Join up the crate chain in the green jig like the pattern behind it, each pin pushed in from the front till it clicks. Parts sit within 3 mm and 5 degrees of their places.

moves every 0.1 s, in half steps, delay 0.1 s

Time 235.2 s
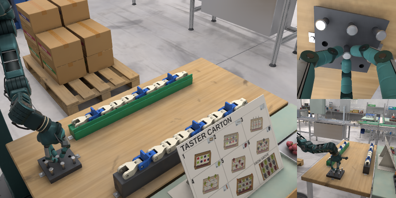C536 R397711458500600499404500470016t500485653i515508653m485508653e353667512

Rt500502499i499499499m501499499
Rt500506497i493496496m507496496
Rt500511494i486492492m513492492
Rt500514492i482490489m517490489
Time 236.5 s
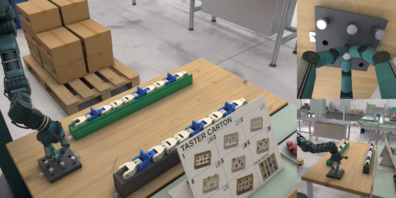C536 R397709458500600499405500470010t500487652i512507652m488507652e354667512

R510454516494498498500
R521452537486496496500
R535460561478496493500t500510495
R546468581472494491500t500511495i487492492m512493493
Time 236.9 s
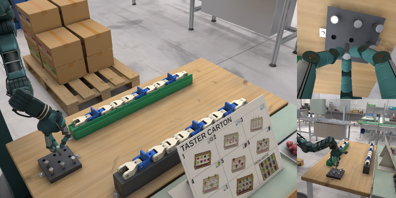C536 R400700462503600492405500469010t500487652i512507652m488507652e355669514

R552474593468492489500t500512494i485491491m514492492
R552472597464492487500t500513493i484490490m515491491
R550472599464492487500
R550474599464492487500i484490490
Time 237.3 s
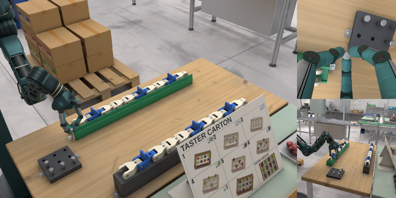C536 R410695478510596472407500464010t500487652i512507652m488507652e360685528

R550476599464492487500t500511495i486491492m513493493
R550478601464490487500t500509496i489493494m510494495
R548482603466490487500
R546488603466492487500i489493493m510494494
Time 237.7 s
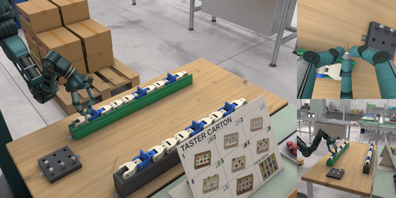C536 R420690499521584450409499459010t500487652i512507652m488507652e364696545

R544494603466492485500i489493493
R542500603464490485500
R540510603464490485500
R538518605464490487500
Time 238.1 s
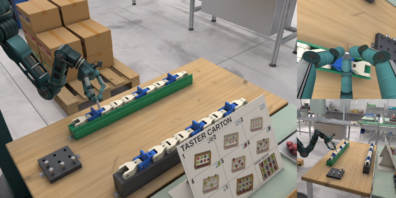C536 R431688522534564431412496453010t500487652i512507652m488507652e363705565

R534524605466490487500
R534530605466490485500
R536536601464490485500
R538540597464490485500
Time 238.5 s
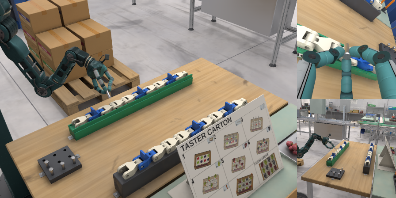C536 R439693544544541420415492449010t500487652i512507652m488507652e351712581

R540544591466488485500
R546550583466486487500i489492494
R552556565466486487500t500511495i488491493m512493494
R559558549468486489500t500512494i486491492m513492493
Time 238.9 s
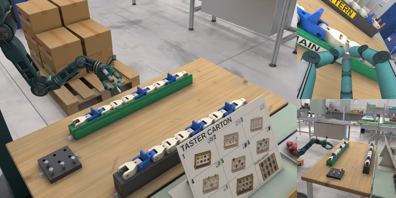C536 R448702562554516417418487444010t500487652i512507652m488507652e343715587

R551548533476488491500t500514493i484489490m515491491
R538532521484490494500i484489490m515491491
R518514508t500511494i487491492m512492493
R506504500t500509496i489492494m510494495
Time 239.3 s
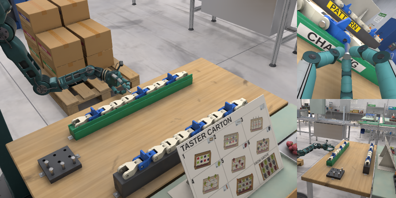C536 R458710569560500420421482441010t500488652i512507652m488507652e345714589

Ri489492494
Ri489492493
Rt500510495i489492493m510493494
Ri489492494m510493494
Ri489492494m510493494
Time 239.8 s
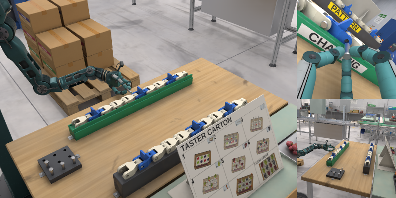C536 R458710569560500420421483441010t500487653i512507652m488507652e345714589

R498498498i489492494m510493494
Ri489492493m510493494
Ri489492493
Ri489492493
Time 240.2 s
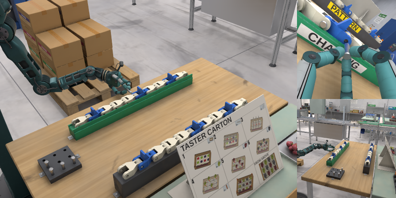C536 R458710568560500420421483441010t500488653i512507652m488507652e345714589

Ri489492493
R500500500i489492493
R502502498i489492494
R506502494498500500500i489492494
R510502488i489492494
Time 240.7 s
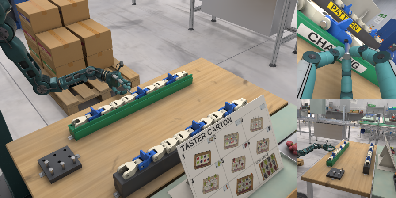C536 R458710568560500420421483441010t500488653i512507652m488507652e345714589

R512500486498498498500i489492493
R510500488i489492493
R510500488i489492493
R510500486i489492493
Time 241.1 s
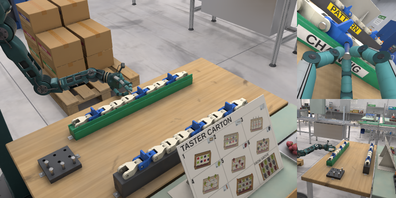C536 R460711565561498421422482440010t500488653i512507652m488507652e346714588

R512500484i489492494
R512500482i489492494
R512500482i489492494
R508500488i489491493
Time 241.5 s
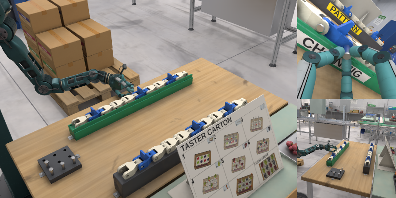C536 R463711562561498421422482440010t500488653i513507652m488507652e348713587

R506500492i489491493
Rt500511494i488490492m511493493
Rt500512493i486490491m513492492
Rt500514493i485489490m515491491
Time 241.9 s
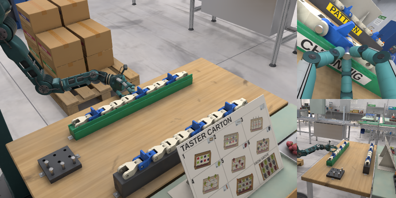C536 R464711561561498421422482440010t500488652i512507652m488507652e349713587

Rt500513493i485489490
Rt500507497i491494496m508495496
Rt500501500i499499500m501500500
Rt500499500i501500500m499500500
Rt500498500i501501500m499501500
Rt500498499i502501499m498501499
Rt500498500i502501500m498501500
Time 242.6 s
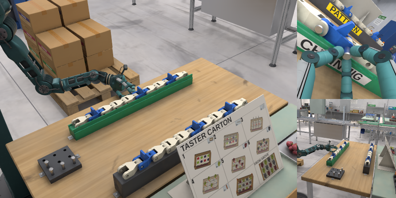C536 R464711561561498421422483440014t500485653i514508652m487508652e349713587

Rt500496500i503502500m497502500
hold
Rt500497500
hold
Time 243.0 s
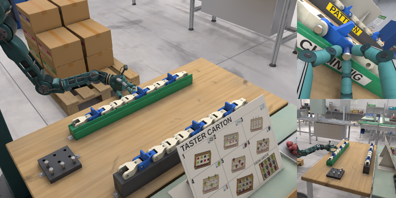C536 R464711561561498421422483440021t500481653i517510652m484509652e350713587

R498500504t500499500
R494500508500500502500
R490498512496500508500m499500500
R488496514488502516500
R490496512481502524500t500505500i496498500m503498500
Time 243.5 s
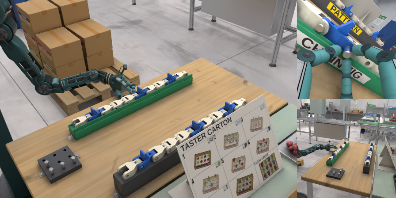C536 R463711562561499421422480440022t500480653i517510652m484509652e349713587

R492496512479500530500
R494494508481500530500t500505500i496498500
R496494506483500524500t500505500i496497500m504498500
R498496504488502516500t500505500i496497500m504498500
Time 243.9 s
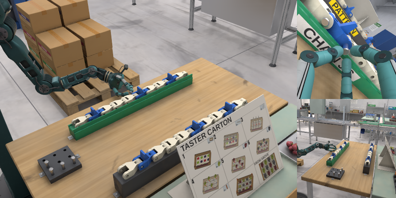C536 R461710564561500421428458445015t500485653i514508652m486508652e349713588

Rt500505500i496497500
R500500500t500505500i495497500m504498500
R502500496t500505500i495497500m504498500
R504500492t500505500i495497500m504498500
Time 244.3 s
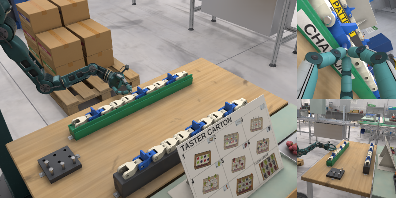C536 R461709565560499420431450448005t500491653i509505653m490506652e350712589

R508500488m504498500
R512500484i496498499m505497500
R515500478t500505497i493496496m505497497
R517500476t500515492i481489488m517490489
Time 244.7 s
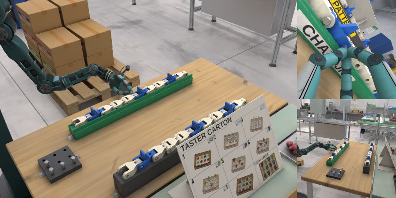C536 R462709563560499420431450448000t500493654i508504654m492505653e351712588

R521500474t500524484i471483476m527484478
R519500474t500531477i463478463m535480466
R515498474500500500500i463479464
R510498480
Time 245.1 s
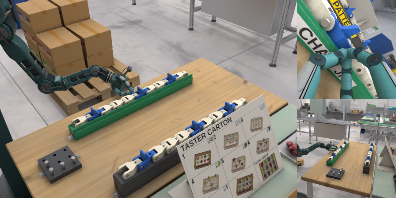C536 R464709560560500420431450448000t500495652i506503653m494503652e353711588

Rt500530478
hold
hold
R504498490
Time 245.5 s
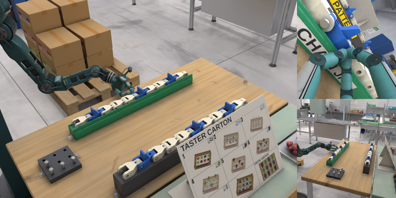C536 R465709559561500421431450447000t500495652i506503653m494503652e353711587

R500498496t500529479i464479465m533481468
R488498510t500520486i474485477m524486479
R475496521502502500500t500500496i495497493m505497494
R465488523508504500500t500485500i511507499m489507500
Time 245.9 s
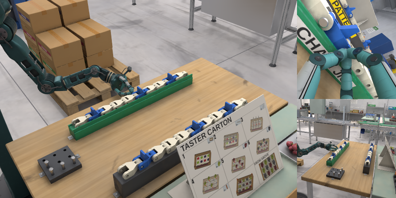C536 R463709560560500420431450448000t500494652i506503653m494503652e352712587

R462476509514510498500t500484500i513508500m487508501
R460468485520514498500
R463462465526518499500t500494501
R465458449530520499500
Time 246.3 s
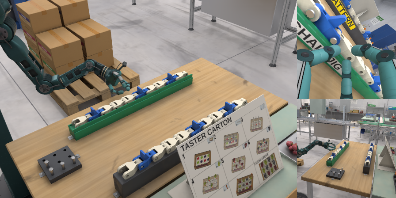C536 R455704560554509417427456447025t500479652i517510652m482510652e349713588

R467458439532522497500t500500501m500500501
R470464433532522499500t500501500
R476468431530522499500m501500500
R478472429530522499500
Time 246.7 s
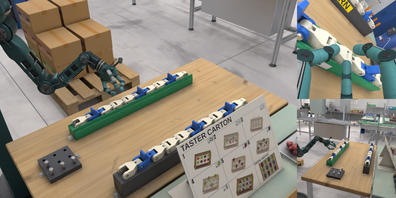C536 R448697548542528414419469450027t500478653i519511652m481511653e353711586

R480476425530522499500i499500500
R480478421530522499500
R480478417530520499500
R480482417532520499500
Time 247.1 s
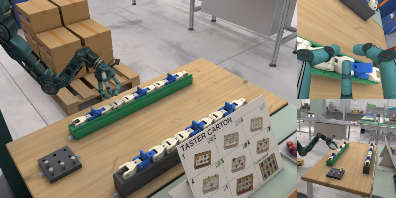C536 R443693532529547416411480458026t500479652i519511652m482510652e362707580

R480484419532520501500
R480488419530520501500
R480490419530520499500
R478494419532522499500
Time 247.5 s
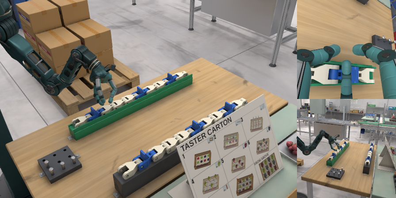C536 R439690515518564426406489468026t500479652i518511652m482510652e370701568

R476498419532522499500
R474504419530520499500
R474508421530520499500
R472510423530520499500
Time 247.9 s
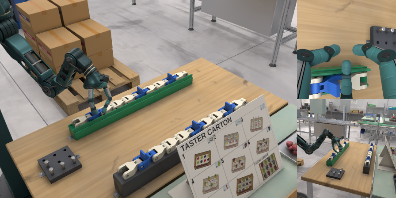C536 R434691499508580440402496481026t500479652i518511652m482510652e373694554

R470512423530520497500
R470514423530520497500
R468516423530520497500
R466518425530520497500
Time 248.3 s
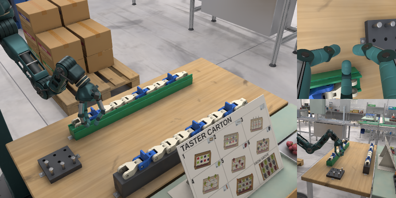C536 R427694483502591459400500495026t500479652i518511652m482510652e372686540

R466518425530518497500
R466518427530518497500
R464518427530520497500
R464520427530520497500
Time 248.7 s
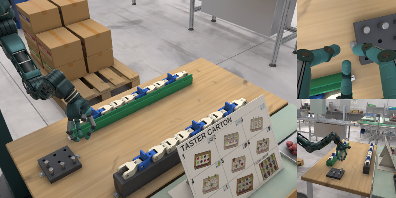C536 R420698468499598480400501509026t500479652i518511652m482510652e368677527

R466520433528518497500
R473516449520514498500
R481510470512510498500
R492504488506504498500
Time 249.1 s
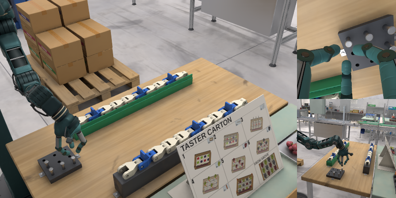C536 R414702456499600498402500521026t500479652i518511652m482510652e364664516

hold
R500498500
R500500500
R500502500
R500508500
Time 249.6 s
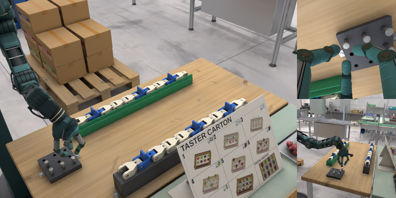C536 R413702455500600500402500522026t500479652i518511652m482510652e363661514

R500514500
R500526500
R500534502500502502500
R500534502
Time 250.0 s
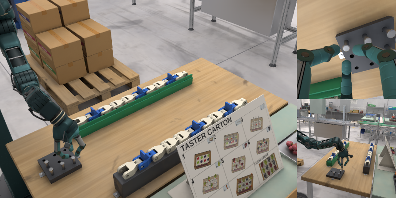C536 R413704455500600500402500522026t500479652i518511652m482510652e362663514

R500526500
R500516500
R500510500
hold
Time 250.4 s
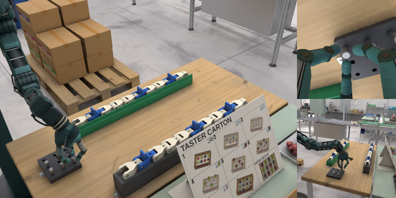C536 R413710455499600500403499523026t500479652i518511652m482510652e362664515

hold
Rt500503500i498499500m502499500
Rt500505500i496498500m504498500
Rt500505500
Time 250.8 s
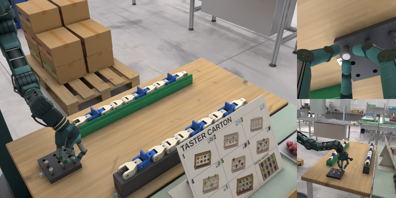C536 R413711455499600500403499523025t500479652i518510652m482510652e362665515

Rt500505500i496498500m504497500
Rt500505500i496498500m504497500
Rt500505500i496498500m504497500
Rt500503500i496497500m505497500
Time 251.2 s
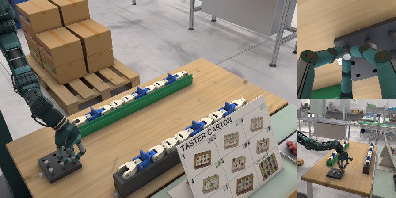C536 R413711455499600500403499523014t500485653i514508652m486508653e362665515

Rt500503498i496498497m505497497
Rt500508495i490494493m511494493
Rt500513493i484491490m516491489
hold
